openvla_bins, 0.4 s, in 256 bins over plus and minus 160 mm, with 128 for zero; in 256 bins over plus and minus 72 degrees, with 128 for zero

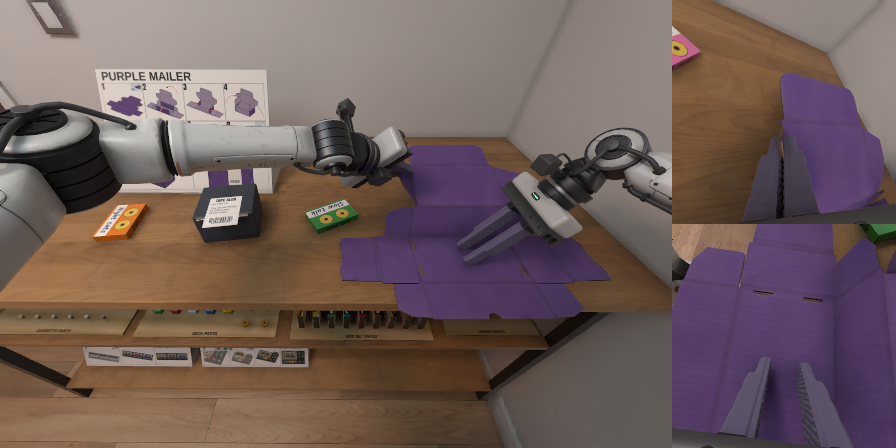R 271 55 529, -54 60 59, 2 -69 72, 29. L 156 -119 582, 63 -2 77, 71 -38 -59, 2. Base. Head 6 43. Camera 419, 0 -73 -68

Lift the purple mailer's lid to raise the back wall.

128 128 128 128 128 128 60 128 138 112 131 128 128 1 128 128 128 128 128
